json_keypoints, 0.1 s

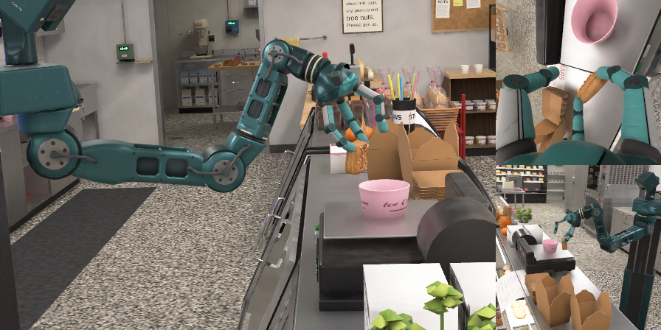R 567 -389 1450, 19 -48 -86, -32 80 -51, 68, tips 0 -43 152, 36 21 153, -37 21 153. Camera -618 -1478 1727, 62 76 -20, 77 -64 -5
{"arm": {"points": [544.4, -331.3, 1553.3, 580.9, -423.5, 1472.8, 553.0, -353.8, 1427.9], "thumb": [0.0, -42.5, 152.0], "index": [36.0, 20.8, 152.9], "middle": [-36.5, 21.1, 153.0]}}

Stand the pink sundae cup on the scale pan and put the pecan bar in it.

{"arm": {"points": [520.5, -372.7, 1564.5, 553.3, -460.1, 1480.9, 531.5, -402.3, 1443.2], "thumb": [0.0, -42.8, 152.0], "index": [32.5, 18.5, 151.9], "middle": [-33.1, 18.8, 152.5]}}
